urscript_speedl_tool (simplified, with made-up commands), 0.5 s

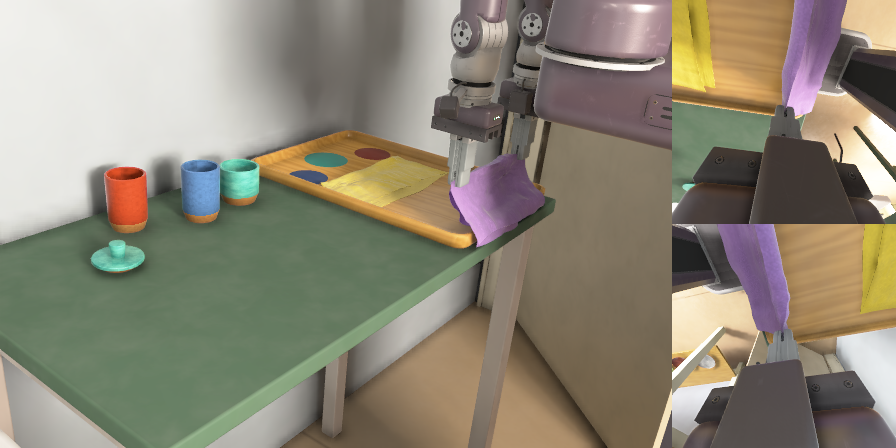R 353 384 1203, 1 100 0, -77 0 64, 2. L 217 381 1043, 0 100 1, 77 0 -64, 2. Base. Camera 480, 3 41 91, 100 -6 0

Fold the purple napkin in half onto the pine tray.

right: speedl(in_tool([0.000, 0.143, 0.084, 0.00, 0.00, 0.00]), a=5)
right: rq_move(249)
left: speedl(in_tool([0.001, -0.142, 0.085, 0.00, 0.00, 0.00]), a=5)
left: rq_move(246)
set_base([0.000, 0.000, 0.000])
